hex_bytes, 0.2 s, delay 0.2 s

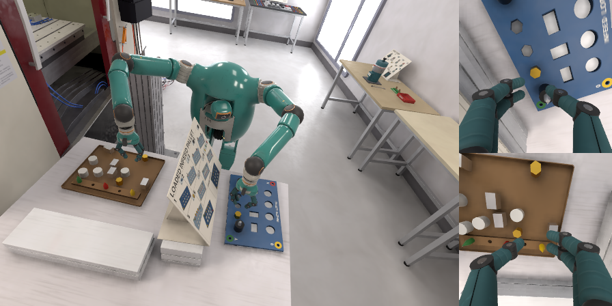R -328 802 788, 0 100 1, 100 0 -2, 35, tips 0 -27 146, 12 25 146, -12 25 147. L 185 840 616, -1 100 1, 87 1 -49, 33, tips 0 25 145, 12 -25 147, -12 -25 147. Base. Camera 969, 10 67 74, 99 -15 0

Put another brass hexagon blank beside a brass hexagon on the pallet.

7857039CF7F88017C9B7F800800800800800800800800800800800800800800800BDC800800800800800800800800800800800800
